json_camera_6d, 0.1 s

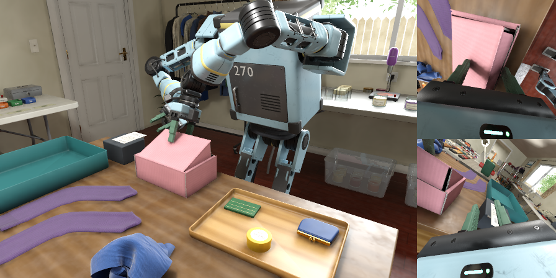R -206 -56 1152, -60 38 -70, -61 -79 9, 35. L -102 4 1007, -24 97 2, 55 12 82, 71. Base. Camera 1277, -1 -94 -35
{"right": {"position": [-0.206, -0.056, 1.152], "rotation": [0.520, -0.485, -0.703, -0.611, -0.787, 0.091], "gripper": 0.035}, "left": {"position": [-0.102, 0.004, 1.007], "rotation": [-0.795, -0.215, 0.567, 0.555, 0.119, 0.823], "gripper": 0.071}, "base": [0.000, 0.000, 0.000]}

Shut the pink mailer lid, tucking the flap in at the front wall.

{"right": {"position": [-0.219, -0.064, 1.168], "rotation": [0.618, -0.347, -0.706, -0.512, -0.859, -0.026], "gripper": 0.036}, "left": {"position": [-0.099, 0.002, 1.010], "rotation": [-0.796, -0.218, 0.564, 0.582, -0.018, 0.813], "gripper": 0.071}, "base": [0.000, 0.000, 0.000]}
